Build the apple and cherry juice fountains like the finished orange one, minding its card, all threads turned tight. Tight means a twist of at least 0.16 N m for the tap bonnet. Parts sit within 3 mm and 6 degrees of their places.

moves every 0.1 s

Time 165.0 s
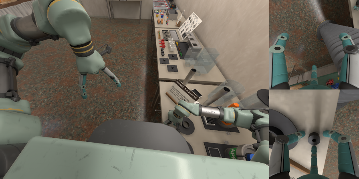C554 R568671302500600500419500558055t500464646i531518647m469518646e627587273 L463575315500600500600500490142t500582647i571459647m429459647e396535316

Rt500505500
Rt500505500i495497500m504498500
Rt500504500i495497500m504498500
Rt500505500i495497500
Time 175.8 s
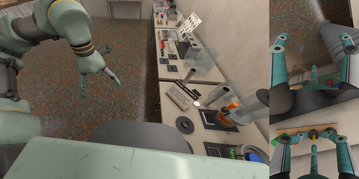C554 R689656218499600501577500563044t500470646i526515647m473515646e626586188 L463575315500600500600500490142t500582647i571459647m429459647e395535317

R497454487500471500500
R495463481500460500500
R495472477500455500500e495480482
R494480475500454500500e492490484
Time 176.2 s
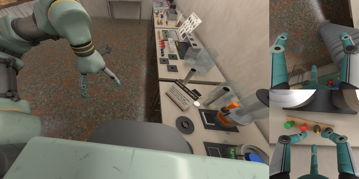C554 R688643213499600501547500588045t500469646i527515647m473515647e626576181 L463575315500600500600500490142t500582647i571459647m429459647e395535317

R494485474500454500500e491496486
R494487475500454499500e492497487
R494488475500454499500e492496487
R495488476500454499500e491497488
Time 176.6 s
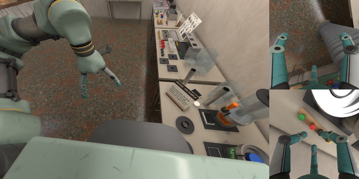C554 R686638205499600500495500600045t500469646i527515647m473515647e623574176 L463575315500600500600500490142t500582647i571459647m429459647e395535317

R495489475500454499500e492498489
R495489476500454500500e490500490
R494489475500454500500e490502490
R494490474500454500500e490503491
